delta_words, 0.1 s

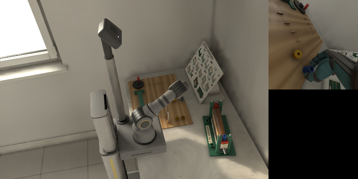R 181 1505 1509, 18 98 3, -14 -1 99, 29, tips 13 17 105, 17 59 105, 3 58 106. Base. Camera 2283, -8 67 73, 99 12 0

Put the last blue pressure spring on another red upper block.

R down 2 tipaway 0 close 9t500505500i500495500m500494500
